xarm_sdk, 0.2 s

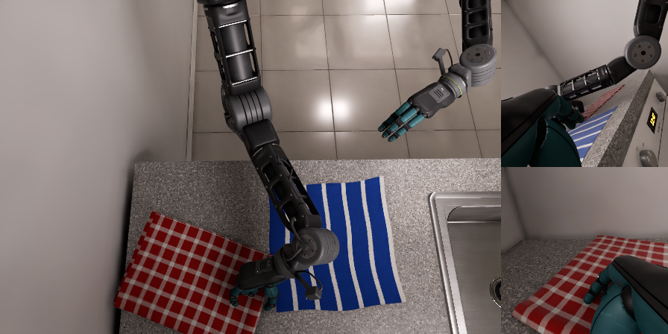R 625 -559 935, 45 -42 -79, -66 -75 3, 38, tips 15 10 124, 15 83 125, 6 44 75, -10 41 66. L 478 -28 975, 2 -57 -82, -2 82 -57, 96, tips 15 12 123, 21 -106 124, 4 -106 125, -13 -107 122. Base. Camera 563 -525 1741, -24 17 -95, 56 83 0
right.set_servo_cartesian([624.9, -559.5, 934.7, 178.2, -37.7, -40.3])
right.set_gripper_position(338)
right.move_thumb(15.3, 10.4, 124.4)
right.move_index(15.4, 83.5, 125.3)
right.move_middle(6.2, 43.7, 74.7)
right.move_ring(-10.1, 40.5, 66.3)
left.set_servo_cartesian([478.1, -27.6, 974.7, -145.1, 0.4, -178.5])
left.set_gripper_position(850)
left.move_thumb(15.1, 12.0, 123.1)
left.move_index(21.1, -105.7, 124.2)
left.move_middle(4.0, -106.2, 125.3)
left.move_ring(-12.5, -106.9, 121.5)
base.move(0.0, 0.0, 0.0)

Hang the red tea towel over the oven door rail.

right.set_servo_cartesian([625.5, -558.5, 930.5, 178.8, -37.6, -41.1])
right.set_gripper_position(341)
right.move_thumb(15.3, 10.1, 124.4)
right.move_index(15.4, 83.7, 125.3)
right.move_middle(6.3, 43.7, 74.8)
right.move_ring(-10.1, 40.5, 66.4)
left.set_servo_cartesian([478.1, -27.6, 974.6, -145.1, 0.4, -178.5])
